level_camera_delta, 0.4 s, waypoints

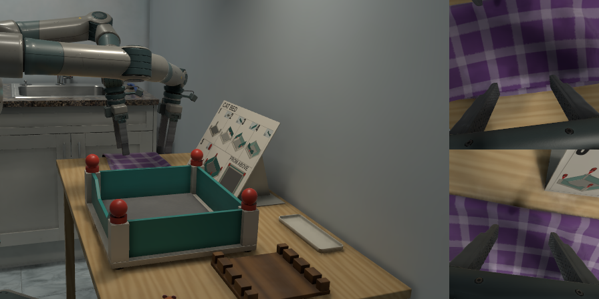R -199 475 1859, -13 99 -5, 37 0 -93, 90. L -341 474 1800, 13 99 5, 38 0 -93, 90. Base. Camera 565, 1 25 97, 100 -5 0

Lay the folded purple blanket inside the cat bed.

R501523500 L499524500501501499500 B500500500
